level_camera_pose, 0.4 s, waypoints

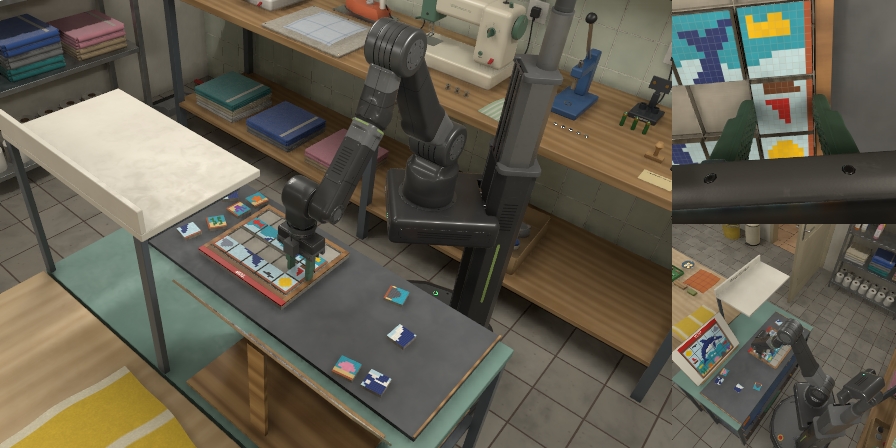R -24 1038 1088, 0 100 0, 77 0 -64, 47. Base. Camera 1081, 4 63 77, 100 -6 0
R494759522500600500577500436047 B500500500

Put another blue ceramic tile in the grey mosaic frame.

R494760522500600500577500436062
